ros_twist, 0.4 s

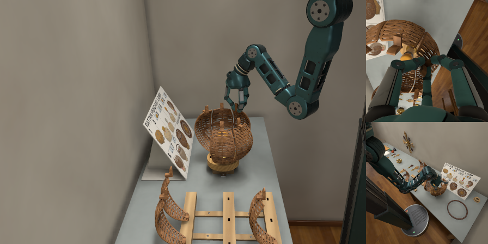R 390 -125 253, -1 4 -100, -100 2 1, 14, tips 0 -14 152, 15 9 152, -13 8 152. Base. Camera 99 1186 855, 34 -83 -44, -93 -35 -7

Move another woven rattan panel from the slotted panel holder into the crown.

twist: {linear: {x: 0.000, y: 0.000, z: -0.021}, angular: {x: 0.00, y: 0.00, z: 0.00}}
gripper: {position: 0.000}
thumb: {thumb_x: 0.000, thumb_y: -0.001, thumb_z: 0.003}
index: {index_x: 0.000, index_y: 0.000, index_z: 0.000}
middle: {middle_x: 0.000, middle_y: 0.000, middle_z: 0.000}
cmd_vel: {linear: {x: 0.000, y: 0.000}, angular: {z: 0.000}}
